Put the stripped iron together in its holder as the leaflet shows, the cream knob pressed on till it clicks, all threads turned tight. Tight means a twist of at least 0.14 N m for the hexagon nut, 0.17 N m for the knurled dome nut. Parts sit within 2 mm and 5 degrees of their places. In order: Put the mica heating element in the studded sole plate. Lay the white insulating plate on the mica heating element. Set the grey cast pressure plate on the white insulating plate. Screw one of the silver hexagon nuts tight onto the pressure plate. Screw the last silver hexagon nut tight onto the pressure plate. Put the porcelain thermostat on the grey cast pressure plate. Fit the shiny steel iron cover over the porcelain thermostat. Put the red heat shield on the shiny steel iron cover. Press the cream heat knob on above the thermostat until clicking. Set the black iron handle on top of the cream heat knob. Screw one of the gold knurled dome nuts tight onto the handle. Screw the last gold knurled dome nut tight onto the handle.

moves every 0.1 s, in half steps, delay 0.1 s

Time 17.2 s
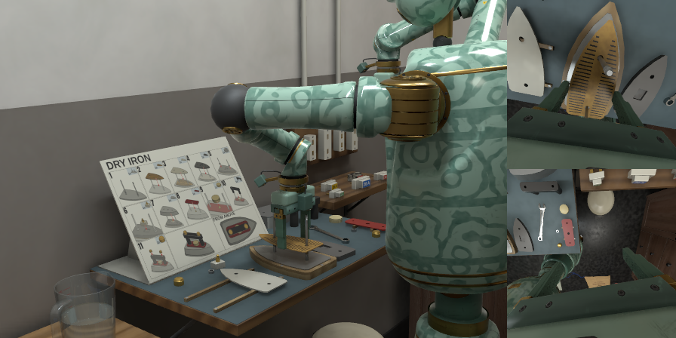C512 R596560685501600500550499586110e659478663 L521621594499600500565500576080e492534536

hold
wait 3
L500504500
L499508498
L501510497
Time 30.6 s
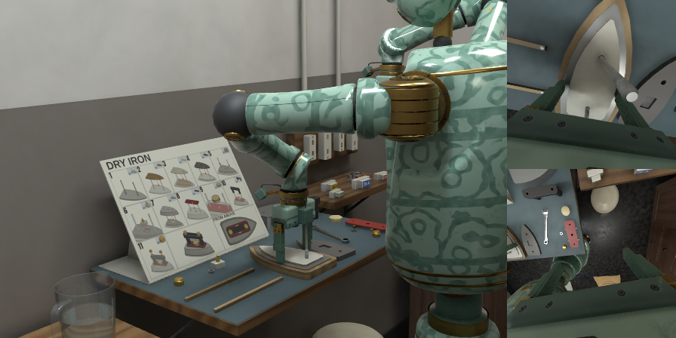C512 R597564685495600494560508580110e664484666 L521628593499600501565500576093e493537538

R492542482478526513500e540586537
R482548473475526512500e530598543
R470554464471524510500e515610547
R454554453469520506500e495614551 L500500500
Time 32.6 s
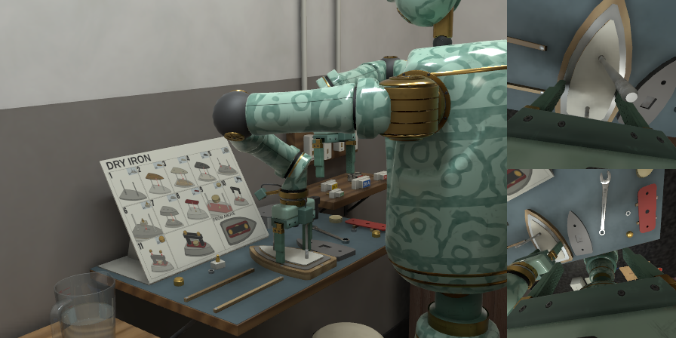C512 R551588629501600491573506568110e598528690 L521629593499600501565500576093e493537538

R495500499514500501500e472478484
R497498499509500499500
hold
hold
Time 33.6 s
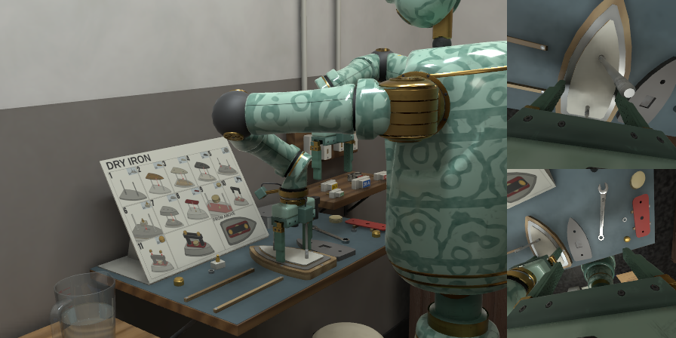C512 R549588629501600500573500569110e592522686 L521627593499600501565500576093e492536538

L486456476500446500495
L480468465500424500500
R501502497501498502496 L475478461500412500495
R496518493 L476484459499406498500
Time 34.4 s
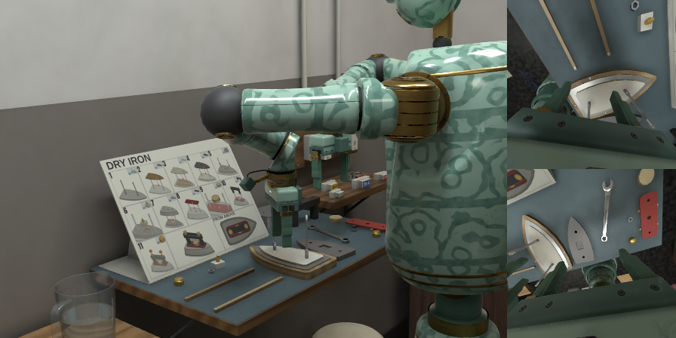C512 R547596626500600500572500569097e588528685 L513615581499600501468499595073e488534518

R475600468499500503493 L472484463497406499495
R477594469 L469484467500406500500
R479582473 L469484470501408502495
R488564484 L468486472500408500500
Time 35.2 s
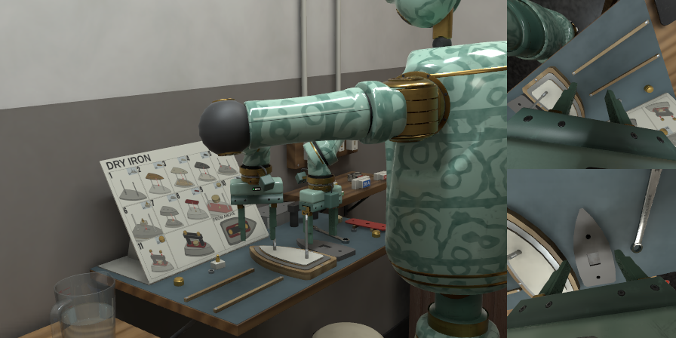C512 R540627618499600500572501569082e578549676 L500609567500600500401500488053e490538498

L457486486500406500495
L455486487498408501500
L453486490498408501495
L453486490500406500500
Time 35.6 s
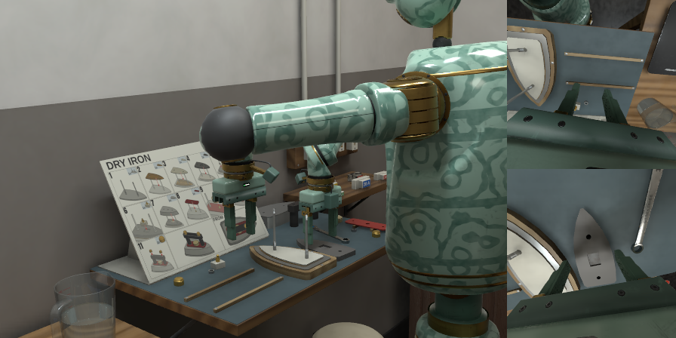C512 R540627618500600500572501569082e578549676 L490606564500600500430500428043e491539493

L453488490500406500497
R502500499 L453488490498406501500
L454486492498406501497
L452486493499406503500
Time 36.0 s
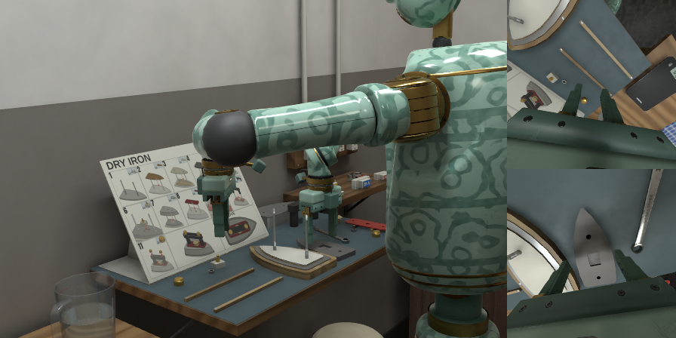C512 R540627618499600500572501569082e578549676 L480603562501600500491500400035e492541491

L453486490499408503500
L456488491498414501500
L461488493500422500496
L469490495500440500500
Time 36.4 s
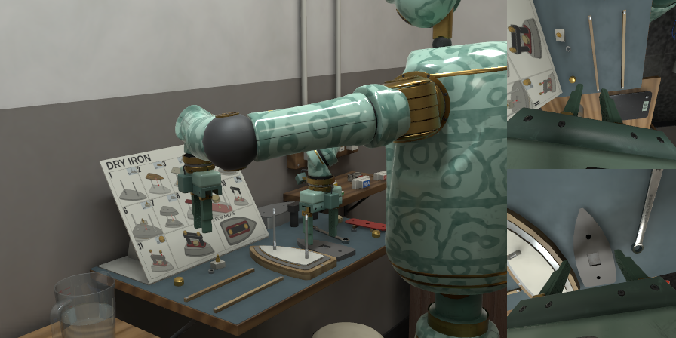C512 R540627618499600500572501569082e578549676 L470600560500600500554499416032e492542491

L479494496500458500500
L490496499498478501500
hold
hold
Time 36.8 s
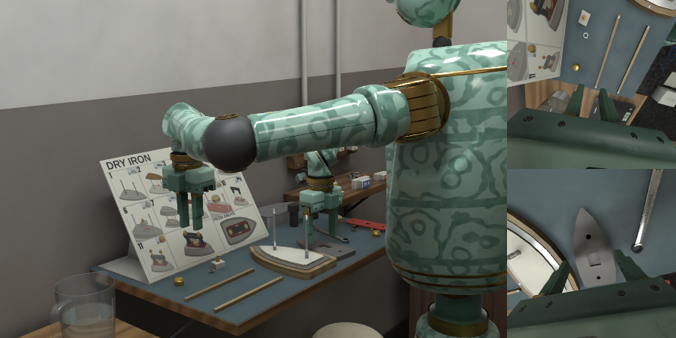C512 R540627618500600500572501569082e578549676 L465599559501600500579499439028e491543492

hold
hold
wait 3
R513500490500500500503
R523504484
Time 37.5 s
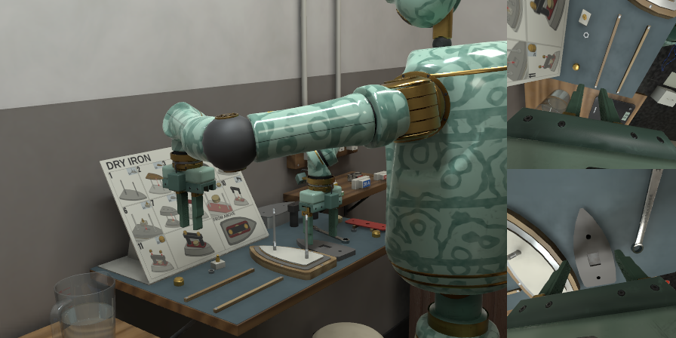C512 R540627618500600500572501569082e578549676 L465599559500600499579499439028e491543492

R521512485502500499500
R512518493 L502498499
R503520498
R500522500
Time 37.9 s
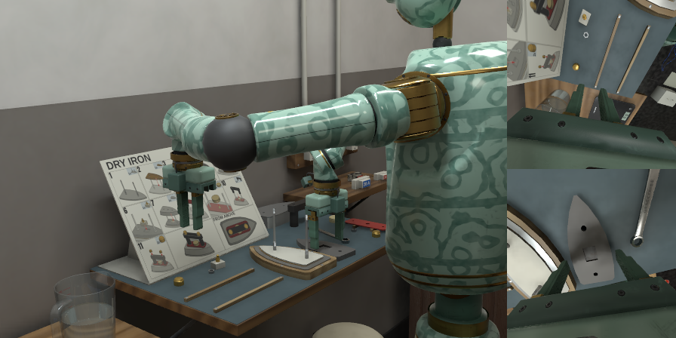C512 R544629615500600500572500569085e577551675 L466599559500600499579499439028e491543492

R502518499 L502500499
R502514499
hold
R500502500
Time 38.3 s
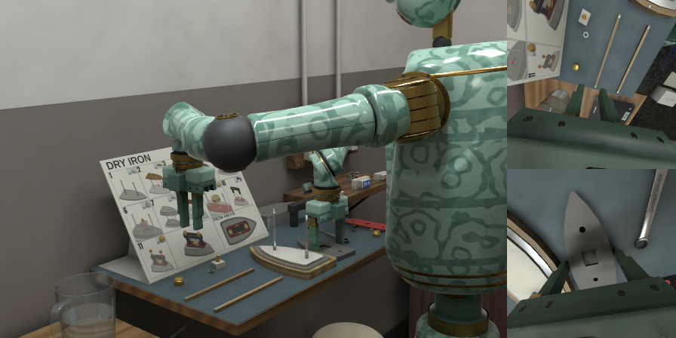C512 R544633615500600500572500569085e577554674 L466599559500600499579499439028e491543492

hold
R500500500500500500460
R502498499500500500460
R502498499500500500490
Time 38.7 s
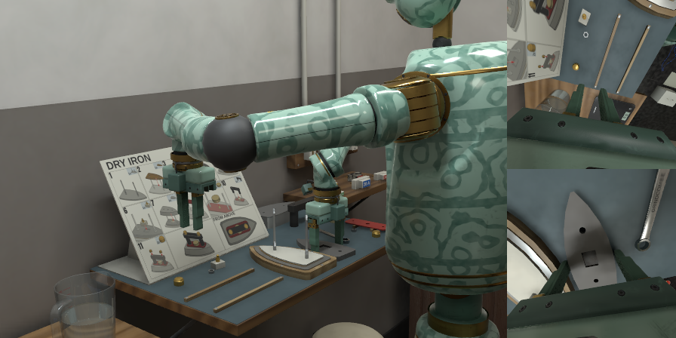C512 R544633615500600500572500569078e577554674 L466599559500600499579499439028e491543492

R502498499500500500490
R502498499500500500490
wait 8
R502474499
R500448500
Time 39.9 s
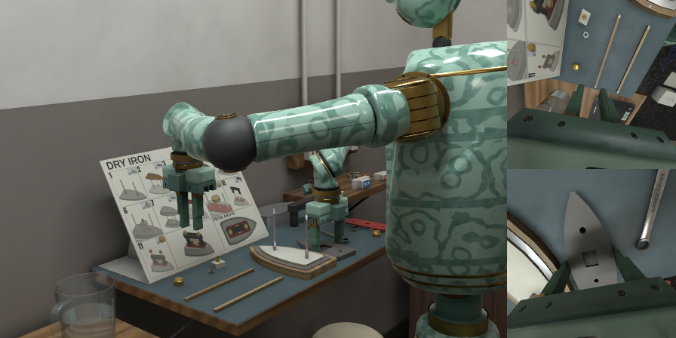C512 R544633615500600500572500569078e577554674 L466599559500600499579499439028e491543492

R493416500500498500500e496448509
R487392498500494500500
R483380498501490502500
R483382498501490502500
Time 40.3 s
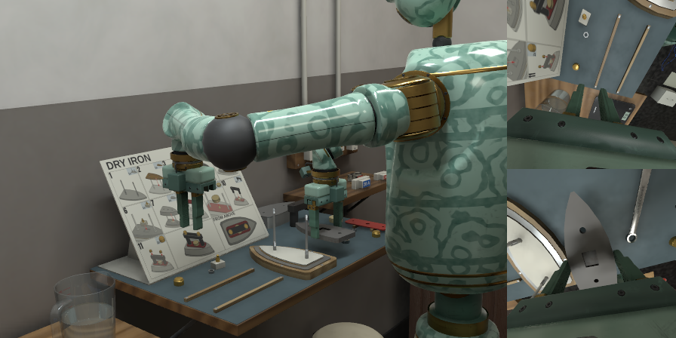C512 R543619615501600500571500570078e577544676 L466599559500600499579499439028e492542492

R485390497500492500500
R486400499500492500500
R487420498501494502500
R492444498501496502500
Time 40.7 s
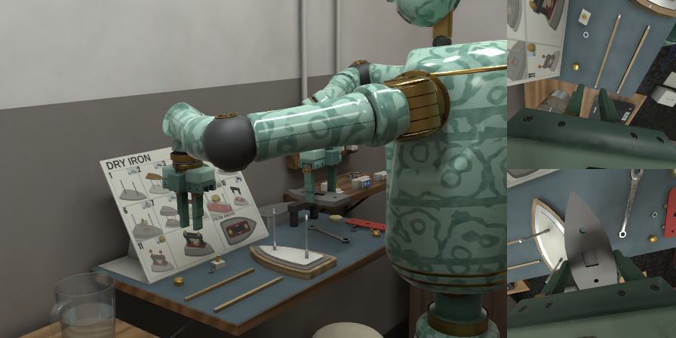C512 R540597615501600500566499575078e576528676 L466599559500600499579499439028e492542492

R497468499
hold
R500494500
hold
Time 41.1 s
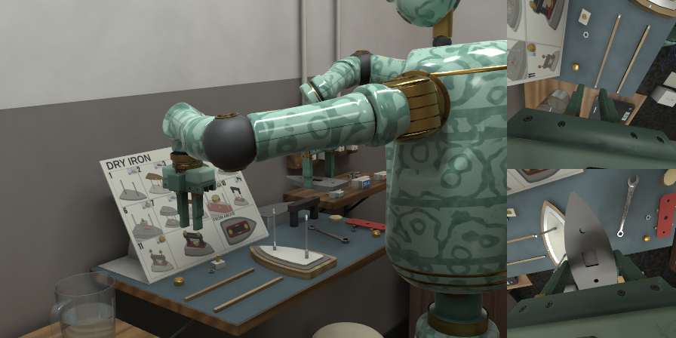C512 R539590615500600501565499576078e576523675 L466599559500600499579499439028e492542492

hold
hold
R487500482e483512487
R470508464e462520467
R451518443e446520446
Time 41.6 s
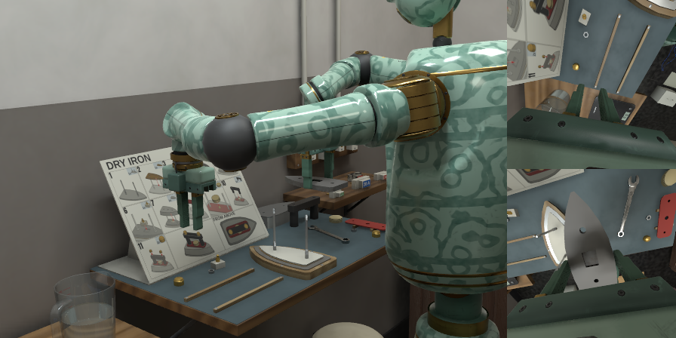C512 R538591614500600500565500576078e575524674 L466599559500600499579499439028e492543492

R439522431e439518431
R441522430e444520428
R449520440e456520436
R465518460e472516456
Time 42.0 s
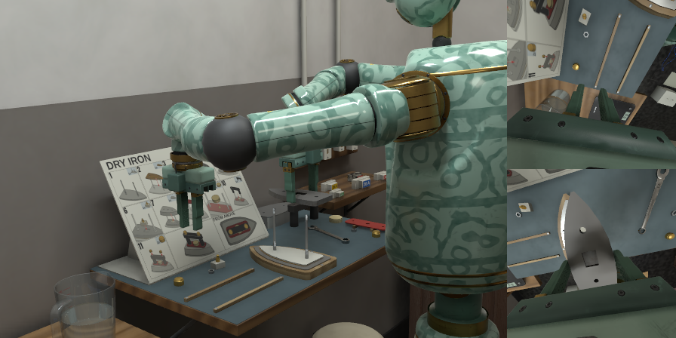C512 R526596601501600501565499576078e563529662 L465599559500600499579499439028e492542492

R482516478e483514475
R493506492e494508490
R499498498e498500497
Re500494500
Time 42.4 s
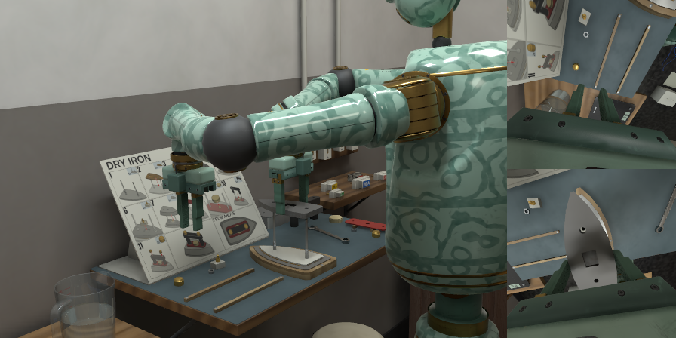C512 R521600595500600501565499576078e559533655 L465599559500600499579499439028e492543492

hold
hold
hold
hold
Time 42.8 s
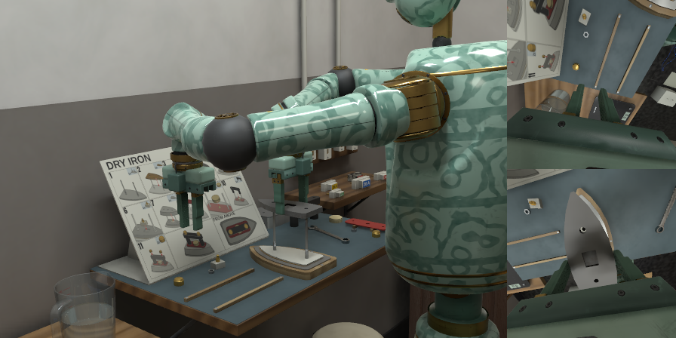C512 R521600595500600501565499576078e559532655 L466599559500600499579499439028e492543492

R502494499 L502498499
R502496499
R500500500
R502504499
R502504499
R502502499
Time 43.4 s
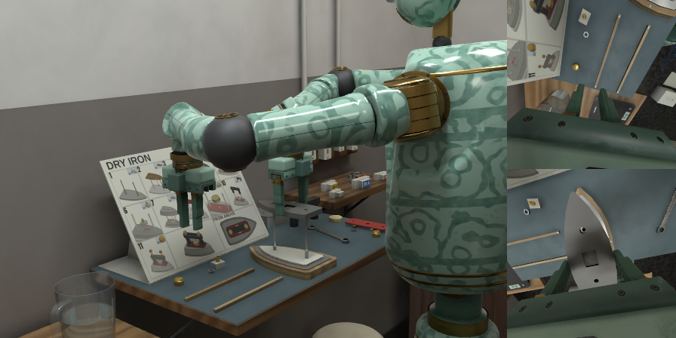C512 R521601595500600501565500576078e559533655 L465599559500600499579499439028e492543492

hold
hold
R502496499
R502510499
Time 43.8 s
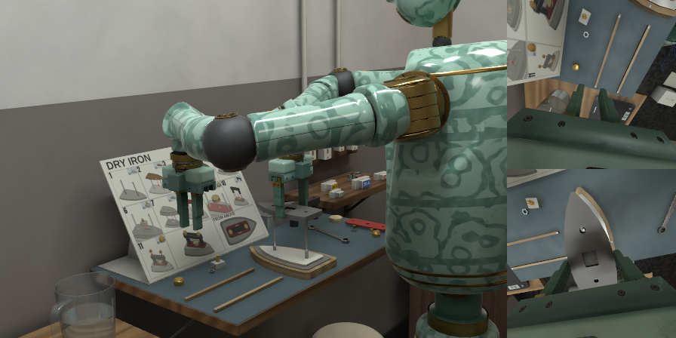C512 R521602595500600501565500576078e559534655 L465599559500600499579499439028e492542492

R502524499
R502538499
R500544500
R502546499498502501500
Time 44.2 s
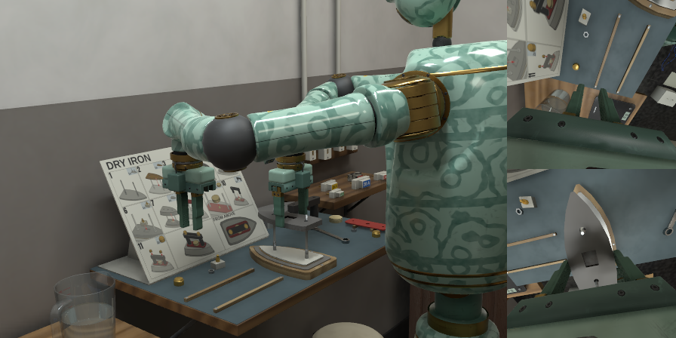C512 R521609595500600501565499576078e558537654 L465599559500600499579499439028e492543492

R503544501
R503536501
R502526499
R502512499
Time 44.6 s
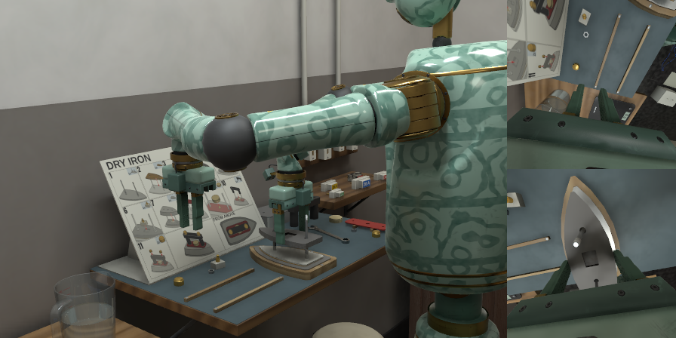C512 R521619595500600500566500576078e559545654 L465599559500600499579499439028e492543492

hold
hold
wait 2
R502496499
R502500499
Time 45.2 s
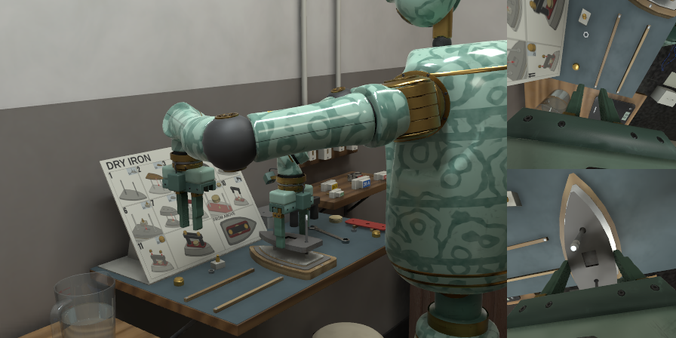C512 R521620595500600500566500575078e559546654 L465599559500600499579499439028e492543492

R503504501
R503506501
R502506499
R502506499
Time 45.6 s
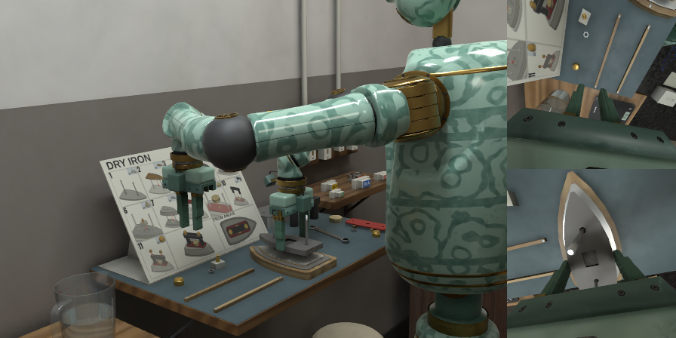C512 R521622595500600500566500576078e559547654 L465599559500600499579499439028e492543492

R502506499
R502506499
R502506499
R502506499
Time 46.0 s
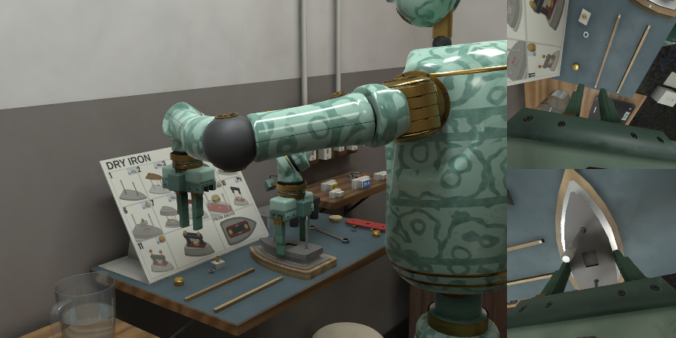C512 R521625595500600500566500576078e559549653 L465599559500600499579499439028e492543492

R502506499
R500506500
R501504502
hold
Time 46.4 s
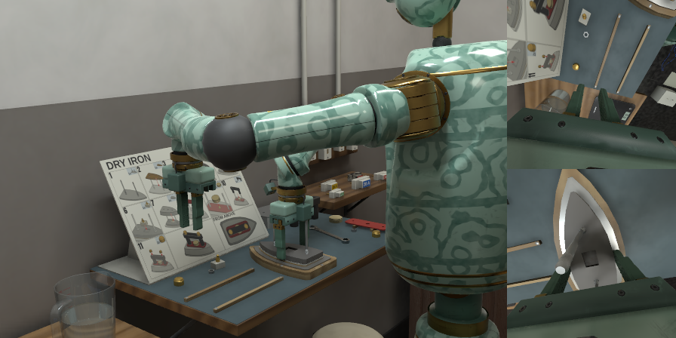C512 R521627595500600500566500575078e560551653 L465599559500600499579499439028e492543492

hold
R502494499
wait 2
R500494500
R500500500500500500514
hold
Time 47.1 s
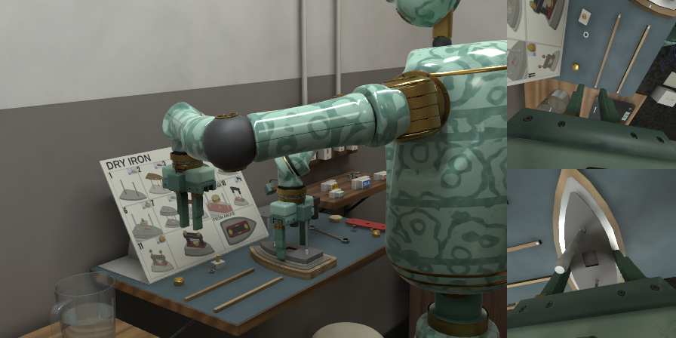C512 R521627595500600500566500576078e559551653 L465599559500600499579499439028e492543492

hold
hold
hold
hold
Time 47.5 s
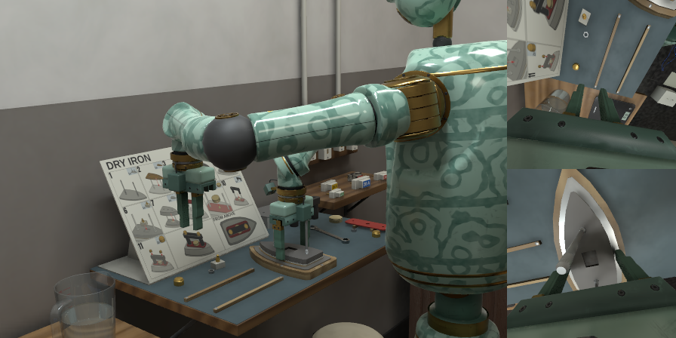C512 R521627595500600500566500575092e559551652 L466599559500600499579499439028e492543492

hold
hold
R504482502500498500500 L505514513496500505500
R509464511500492500490 L510532529489500509500
R523454540500474500500 L515552549483500515500
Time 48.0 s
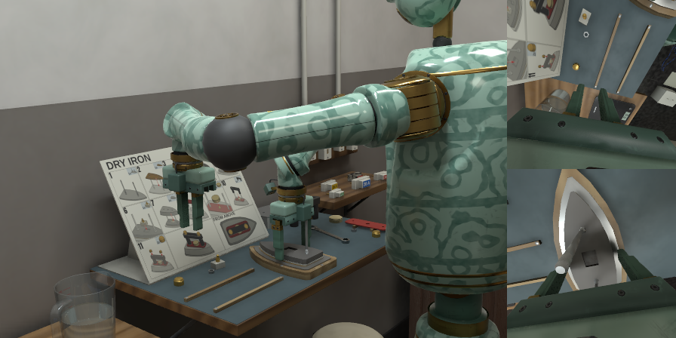C512 R521626595500600500565500576092e559550653 L466600560499600498579500439028e491543493

R536456567500454500491 L517564562478500518500
R547458584500444500500 L520572570475500521500
R550458586500440500491 L521574569475500521500e504522618
R552458585500440500500 L520570562477500520500e511510618
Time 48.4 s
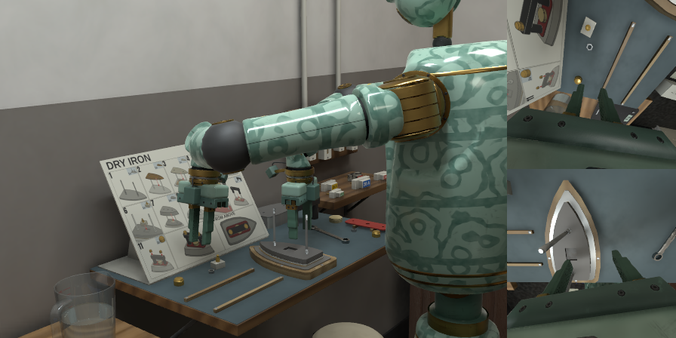C512 R528617607500600500542500591074e566544665 L469613572488598483579499439028e490548511

R550456586500440500491 L515560554478500518500e519506612
R551458588500440500500 L511548535486500513500e518514575
R550458586500440500492 L505538516
R549458585502440499500 L501522502
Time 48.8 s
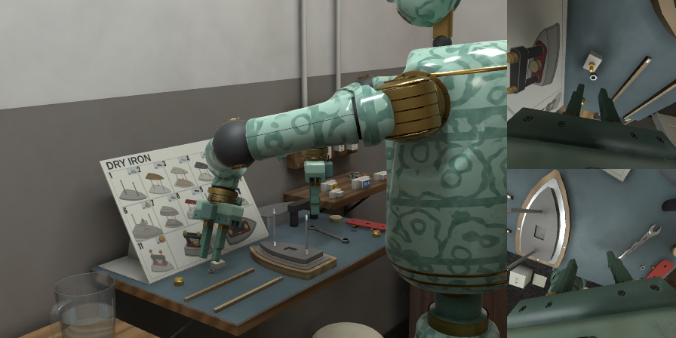C512 R538608625499600499500501600056e582540681 L472626583477592469579499439028e493550533

R549458585502438499491
R550458586502438499500
R550458586500440500493
R546462580500446500500
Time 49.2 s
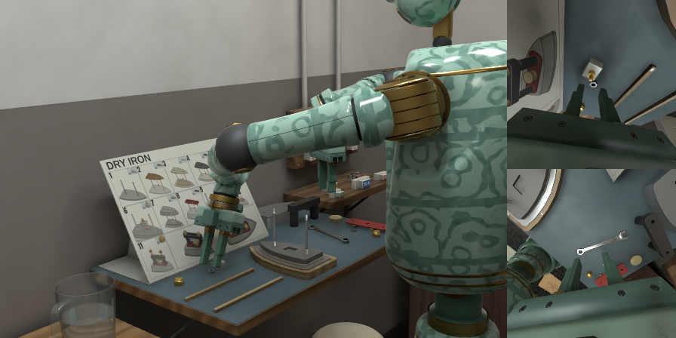C512 R548600643499600500458500591039e602536691 L472629583476592469579500439028e494552534

R541468571502452499497
R531474554502462499500
R521482536502474499500
R511492519
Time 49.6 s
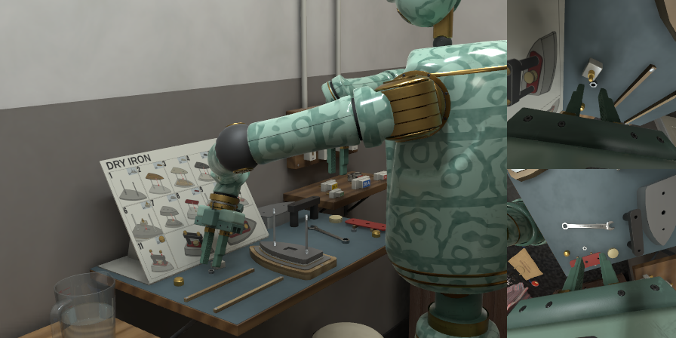C512 R557593657499600499429500571029e619534695 L472629583476592469579500439028e494552533

R504496507500496500500
R500498500
hold
hold
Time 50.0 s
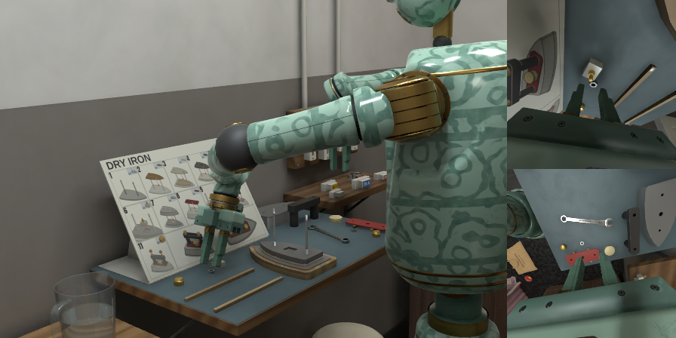C512 R558591660499600500425500567029e622534695 L472629583476592469579500439028e494552533

hold
L501504497500496500500
L502508496500492500500
L502512496500492500500
L502512496
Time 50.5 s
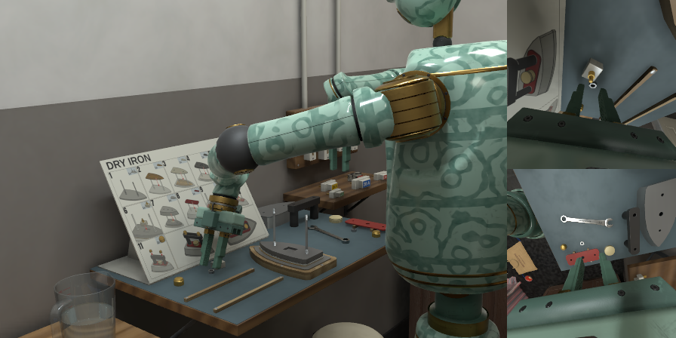C512 R558591660500600500426500567029e621534695 L472630583477592468581500442028e494553534

L502512499500498500500
L502508499
hold
hold
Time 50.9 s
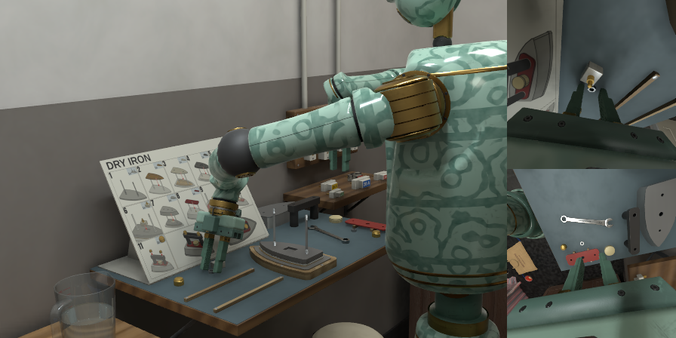C512 R558591660500600500426500567029e621534695 L472633582478592468582500443028e494555534

L500498500500500500482
hold
hold
L502500499500500500495
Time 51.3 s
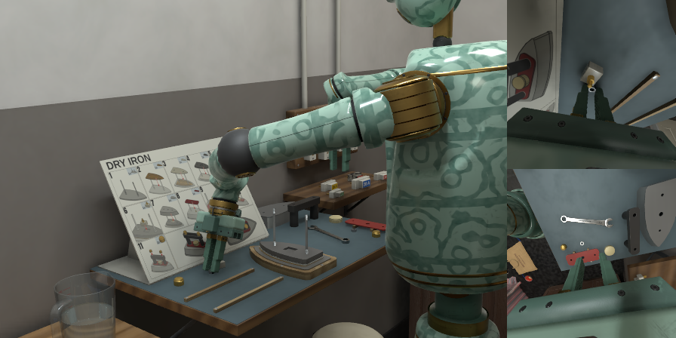C512 R558591660500600500426500567029e621534695 L472633582478592468582500443013e494555534

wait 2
L500480500
L505458501500498500500
L527440514500482500500
L551432528500464500500
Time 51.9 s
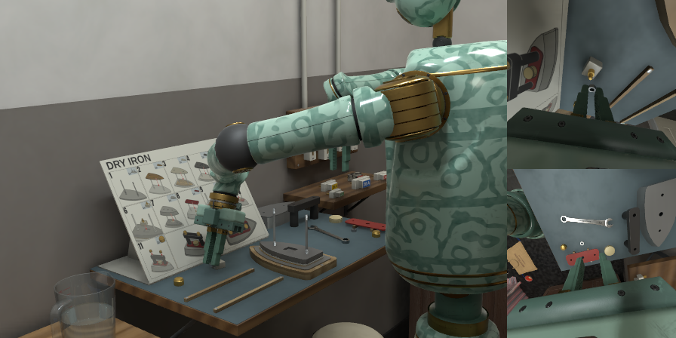C512 R558591660500600500426500567029e621534695 L473627583478592468583500444013e494552533

L566428538499452498500
L573430541499448498500
L575432542499448498500
L575432542497448499500
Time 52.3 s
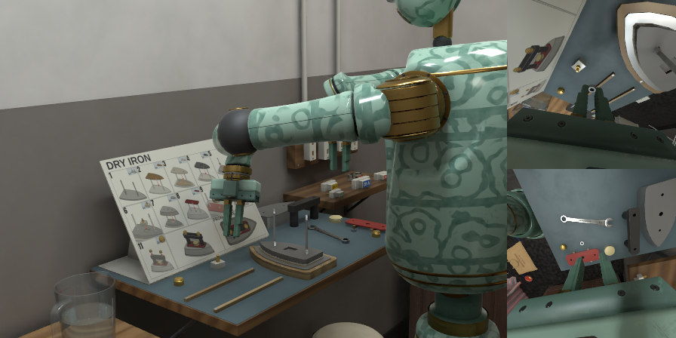C512 R558592660500600500426500567029e621534695 L487613591490592463597500476013e494546540

L567436540498452501500
L560444535500458500500
L545458525500468500500
L531472517499478498500
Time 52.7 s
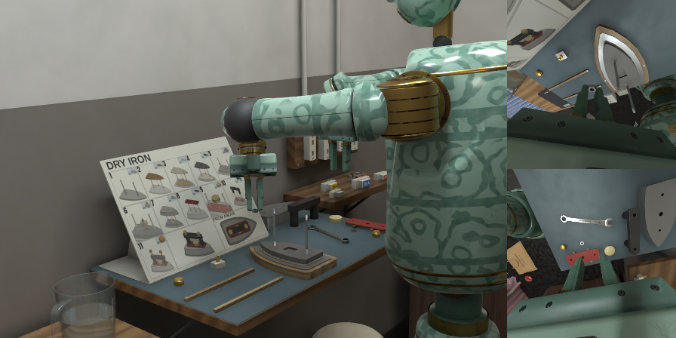C512 R558592660500600500426500567029e621534695 L500600599503592461600500508013e497541548

L517486509
hold
hold
hold
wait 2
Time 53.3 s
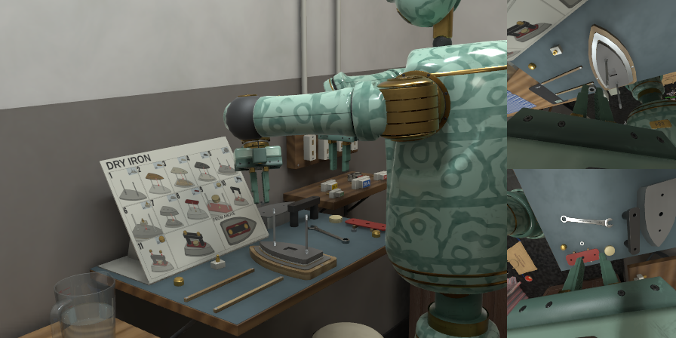C512 R558591660500600500426500567029e621534695 L503598601506592461599500515013e498540550

L514502501
L529504502
L537504504501498502500
L534504503
L522510501502500499500
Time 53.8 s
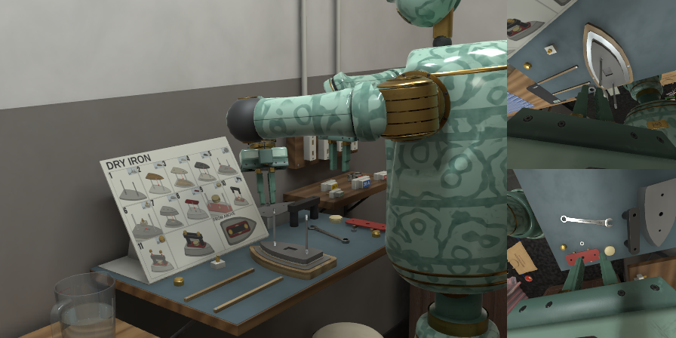C512 R558591660500600500426500567029e621534695 L508598601506592461599500515013e499541551

L509514499
L502518499
L500522500
L500536500
